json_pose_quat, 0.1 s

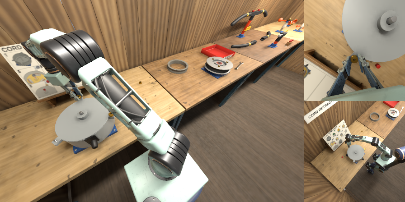R 588 263 1001, 0 0 -100, -82 57 0, 25. Base. Camera -14 95 1461, 54 -34 -77, -52 -85 0
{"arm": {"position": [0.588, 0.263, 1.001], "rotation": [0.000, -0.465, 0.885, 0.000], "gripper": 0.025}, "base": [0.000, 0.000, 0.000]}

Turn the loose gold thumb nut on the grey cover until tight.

{"arm": {"position": [0.587, 0.263, 1.002], "rotation": [0.000, -0.520, 0.854, 0.000], "gripper": 0.046}}
